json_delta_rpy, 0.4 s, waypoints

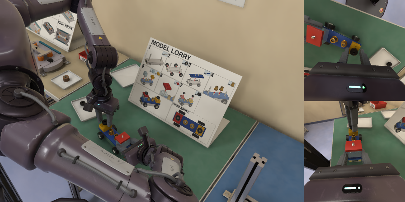R 350 -46 51, -22 87 -45, 97 24 0, 39. L 320 72 72, 0 0 -100, -57 82 0, 33. Base. Camera 125 -615 807, 37 65 -67, 88 -47 4

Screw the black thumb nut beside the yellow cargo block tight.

{"right": {"position": {"x": -0.1, "y": 0.4, "z": -0.2}, "rotation": {"roll": -0.1, "pitch": 0.2, "yaw": 0.0}, "grip": 0.27}, "left": {"position": {"x": 1.1, "y": -0.6, "z": 0.5}, "rotation": {"roll": 0.2, "pitch": -0.1, "yaw": 53.6}}, "base": {"forward": 0.3, "left": 0.3, "turn_left": 0.0}}
